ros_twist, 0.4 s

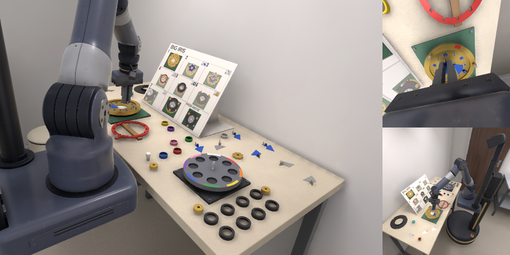R 365 386 70, -1 13 -99, -100 -1 0, 8. Base. Camera -108 -571 468, 59 68 -43, 78 -62 9

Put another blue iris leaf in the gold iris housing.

twist: {linear: {x: -0.004, y: -0.010, z: -0.031}, angular: {x: 0.00, y: 0.00, z: 0.00}}
gripper: {position: 0.000}
cmd_vel: {linear: {x: 0.000, y: 0.000}, angular: {z: 0.000}}
